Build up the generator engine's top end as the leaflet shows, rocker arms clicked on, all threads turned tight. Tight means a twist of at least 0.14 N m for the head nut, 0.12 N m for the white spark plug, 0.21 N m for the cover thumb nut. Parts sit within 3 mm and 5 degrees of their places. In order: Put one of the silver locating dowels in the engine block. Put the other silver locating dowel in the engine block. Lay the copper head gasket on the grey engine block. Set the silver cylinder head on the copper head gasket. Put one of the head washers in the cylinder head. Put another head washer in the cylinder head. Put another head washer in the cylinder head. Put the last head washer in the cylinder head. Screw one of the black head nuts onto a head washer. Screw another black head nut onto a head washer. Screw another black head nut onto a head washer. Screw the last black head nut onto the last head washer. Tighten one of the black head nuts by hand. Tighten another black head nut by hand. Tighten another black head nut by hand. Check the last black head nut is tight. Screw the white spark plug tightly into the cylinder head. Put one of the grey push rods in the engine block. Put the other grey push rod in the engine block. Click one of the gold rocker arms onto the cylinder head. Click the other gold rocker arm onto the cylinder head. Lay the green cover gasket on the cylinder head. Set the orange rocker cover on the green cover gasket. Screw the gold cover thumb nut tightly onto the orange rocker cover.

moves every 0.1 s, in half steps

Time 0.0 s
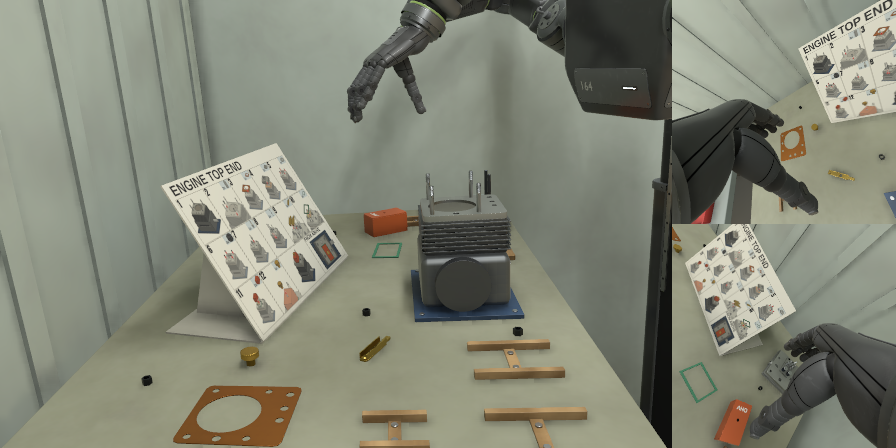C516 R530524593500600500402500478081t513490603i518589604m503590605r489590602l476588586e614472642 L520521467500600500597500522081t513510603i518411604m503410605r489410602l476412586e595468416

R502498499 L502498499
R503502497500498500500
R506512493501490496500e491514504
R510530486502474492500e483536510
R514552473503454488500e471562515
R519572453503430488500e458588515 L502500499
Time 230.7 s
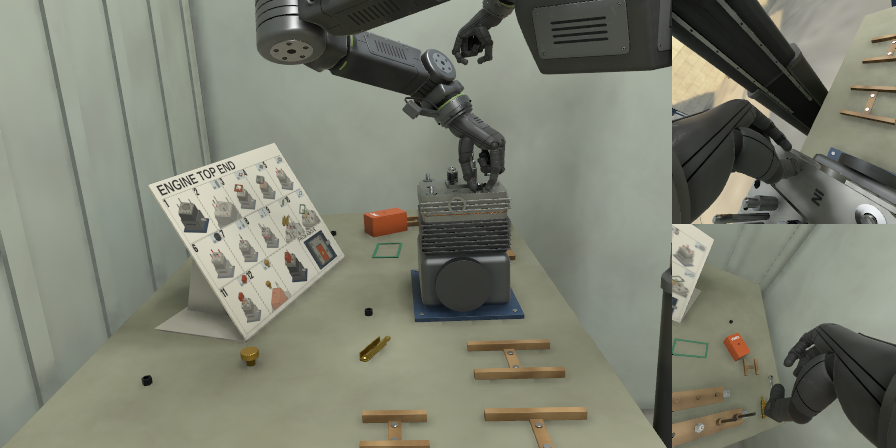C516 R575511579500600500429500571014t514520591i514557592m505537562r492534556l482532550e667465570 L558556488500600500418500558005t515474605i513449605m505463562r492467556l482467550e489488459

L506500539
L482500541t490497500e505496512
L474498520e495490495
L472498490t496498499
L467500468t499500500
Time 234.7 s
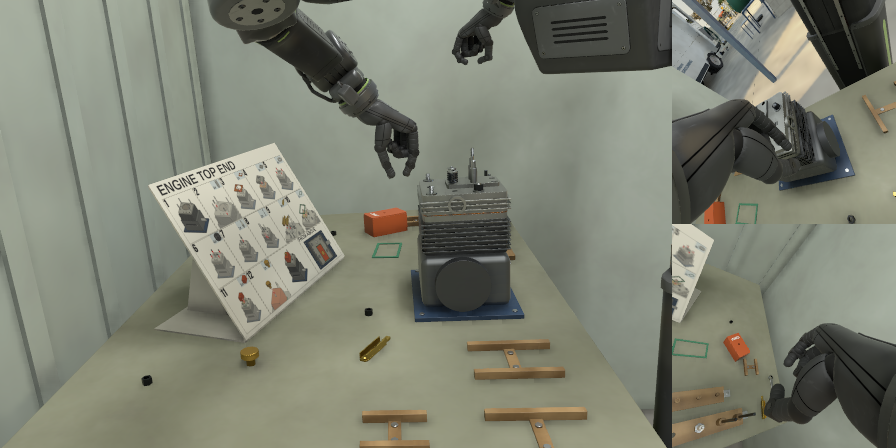C516 R575511579500600500429500571014t514520591i514557592m505537562r492534556l482532550e667465570 L522546479501600501405501470005t512473604i513448605m505463562r492467556l482467550e483478410

L401500462499422502500
L402500462499422502500
L402498462500422500500
L402498462500422500500
L402498462500422500500
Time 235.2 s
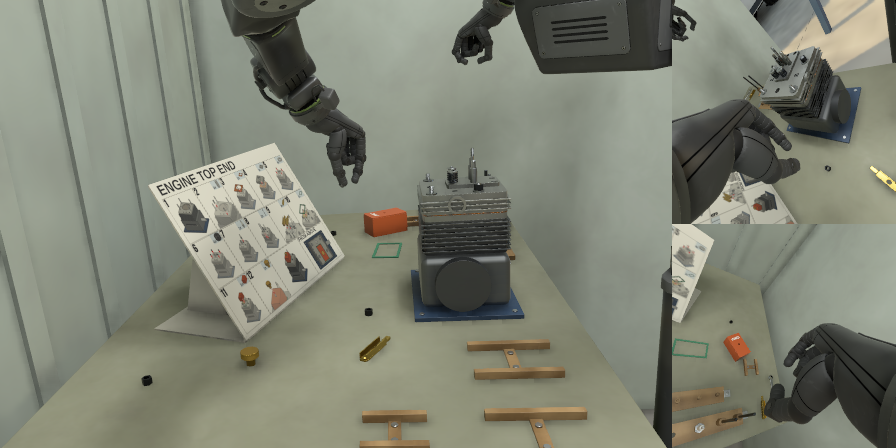C516 R575511579500600500429500571014t514520591i514557592m505537562r492534556l482532550e667465570 L502546472500600500434501425005t512473604i513448605m505463562r492467556l482467550e491476389

L402500462500424500500
L402500462500424500500
L402500462499422502500
L402498462499422502500
L402498464499422502500
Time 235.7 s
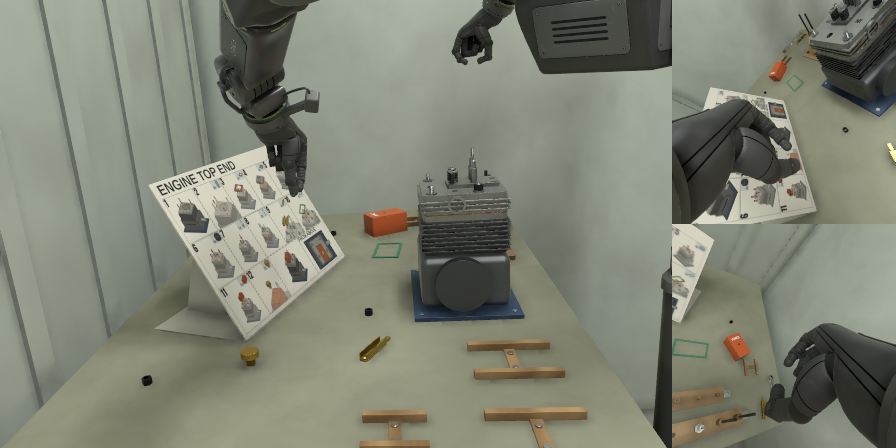C516 R574511579500600500429500571014t514520591i514557592m505537562r492534556l482532550e667465570 L482546465501600500482500402005t512473604i513448605m505463562r492467556l482467550e499475378

L402500464499422502500
L402510464500422500500
L402524464500422500500
L402544464499422502500
L402564462499422502500
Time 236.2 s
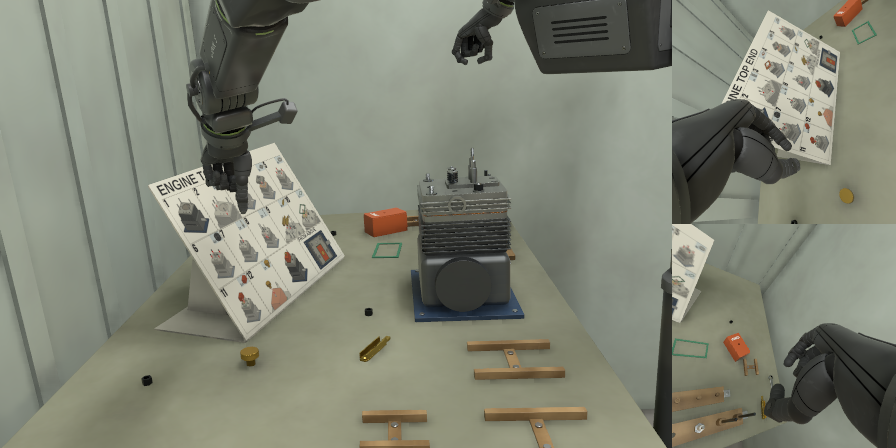C516 R574511579500600500429500571014t514520591i514557592m505537562r492534556l482532550e667465570 L462550457501600500536500407005t512473604i513448605m505463562r492467556l482467550e501475376

L404588465499422502500
L404606465499422502500
L404620465499424502500e452532570
L406626465499424502500
L403626467499424504500
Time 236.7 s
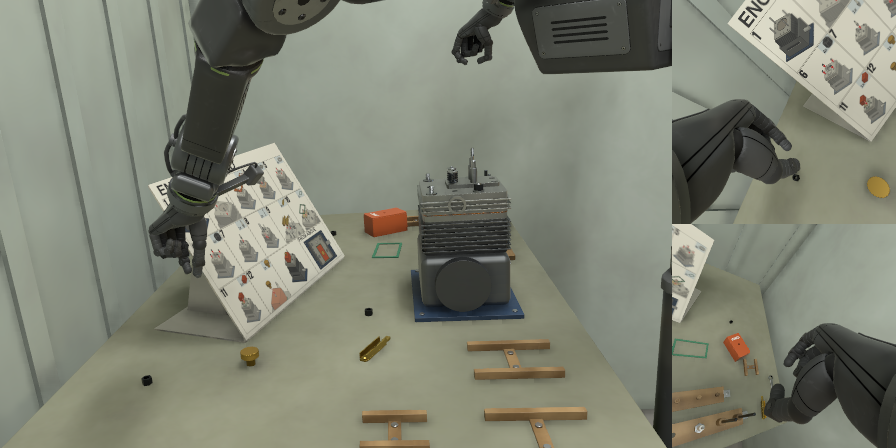C516 R574511579500600500429500571014t514520591i514557592m505537562r492534556l482532550e667465570 L442572450502600500578499438005t512473604i513448605m505463562r492467556l482467550e493480386

L405626467499424504500
L411622469499426504500
L419612471499432504500
L436590478499444502500
L454566485499460502500
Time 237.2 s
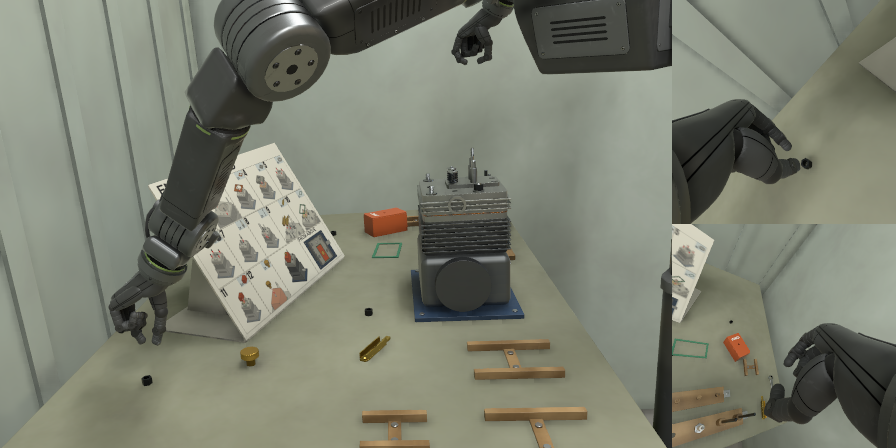C516 R574511579500600500429500571014t514520591i514557592m505537562r492534556l482532550e667465570 L425594444501600500598499479005t512473604i513448605m505463562r492467556l482467550e488495403

L475538491499476502500
hold
L498506499
L500502500499498502500
hold
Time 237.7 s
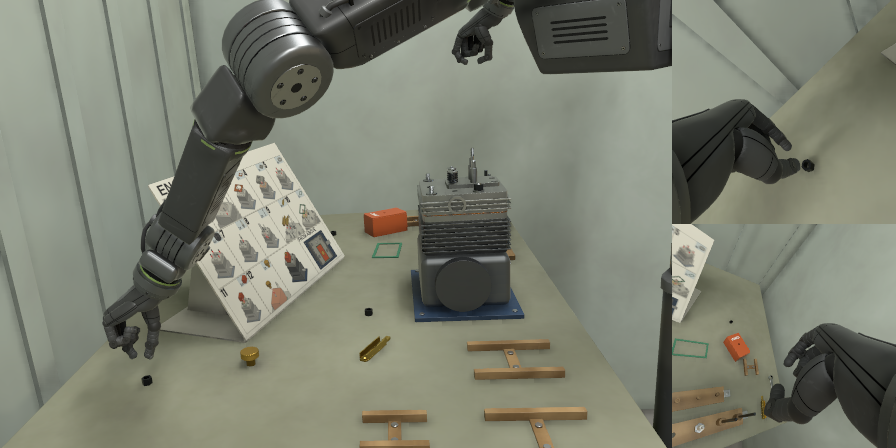C516 R575511579500600500429500571014t514520591i514557592m505537562r492534556l482532550e667465570 L423598443500600500599500487005t512473604i513448605m505463562r492467556l482467550e488500409

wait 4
L504498501
hold
hold
hold
L502504499500508500500t501503500i500497500
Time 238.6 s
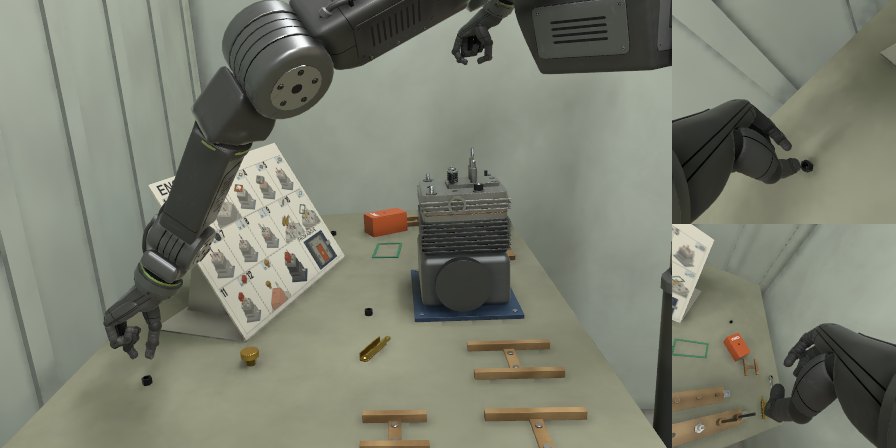C516 R574511579500600500429500571014t514520591i514557592m505537562r492534556l482532550e667465570 L423598443500600500599500487005t512473604i513448605m505463562r492467556l482467550e488500409

L505512497500516500500t501506500i500495500
L505520495500528500500t500505500
L505526495500536500500t500503500
L504528493500538500500
L504530495499536502500
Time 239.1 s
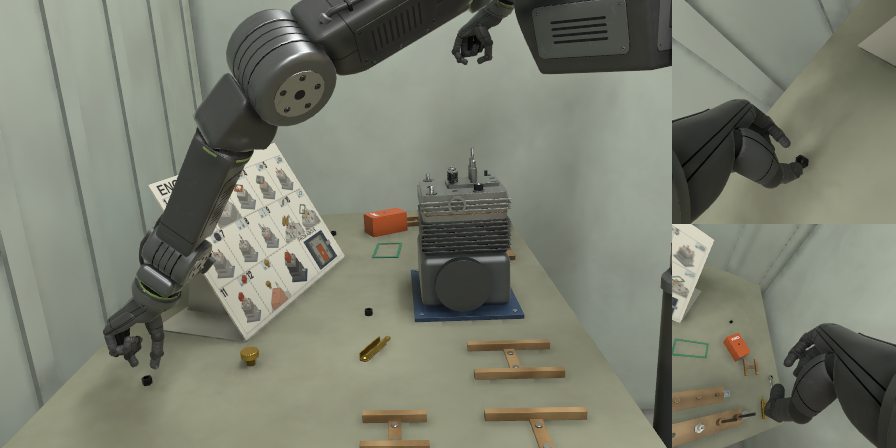C516 R574511579500600500429500571014t514520591i514557592m505537562r492534556l482532550e667465570 L423602443500600500595500470012t513478604i513444605m505463562r492467556l482467550e489502411

L503532497499526502500
L503530497
L502522499500506500500
hold
hold
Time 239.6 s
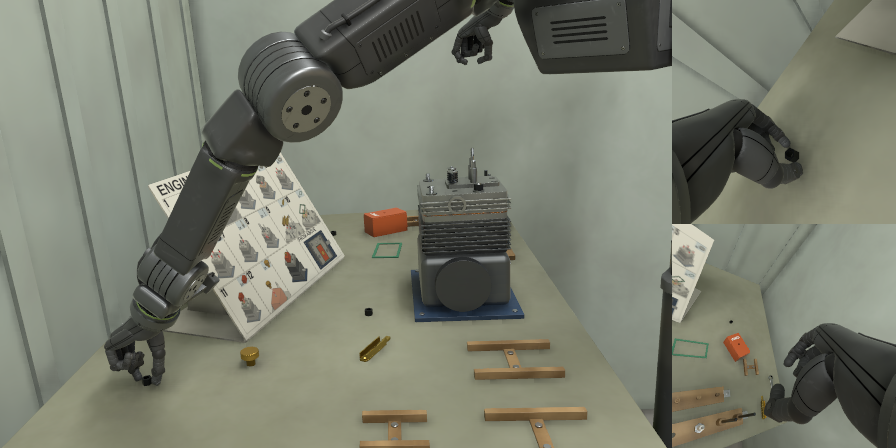C516 R574511579500600500429500571014t514520591i514557592m505537562r492534556l482532550e667465570 L424608442500600500591500459012t513478604i513444605m505463562r492467556l482467550e490508415

hold
Li499499500
hold
Lt500497500i500502500
Lt500495500i500504500
hold
Lt500496500i500505500
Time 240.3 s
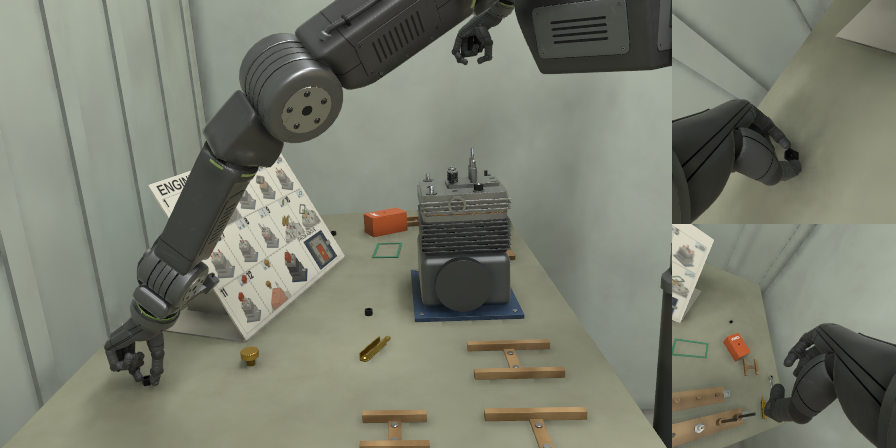C516 R574511579500600500429500571014t514520591i514557592m505537562r492534556l482532550e667465570 L424608442500600500591500459007t513474604i513446605m505464562r492467556l482467550e490508416

Lt500496500i501505500
Lt500496500i501505500
Lt500496500i501506500
Lt500497499i500505499
Lt501493497i501509496m500500498r500500498l500500498
